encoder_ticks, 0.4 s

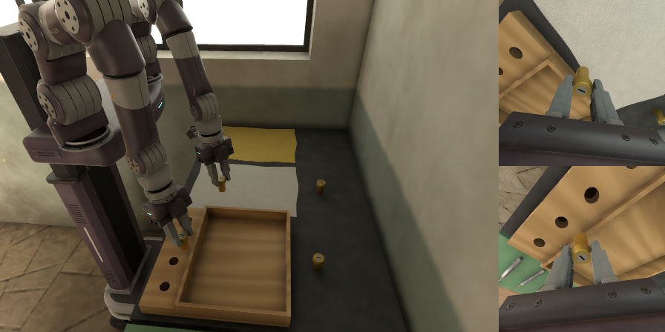R joints 29 19 42 120 -1 -15 2, 317 -331 115, 21 -11 -97, 50 87 1, 29. L joints -44 29 42 82 -2 17 1, 374 -114 119, 13 -12 -98, 71 71 1, 29. Torso joints 805. Base. Camera 542 -785 687, -10 79 -61, 99 11 -2
2375,2263,2526,3414,2036,1879,2075,29,1546,2377,2527,2978,2027,2240,2057,29,805,0,0,2048

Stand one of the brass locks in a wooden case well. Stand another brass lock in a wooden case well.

2441,2329,2525,3426,2047,1805,2047,23,1399,2397,2540,2924,2043,2262,2069,23,809,0,0,2048
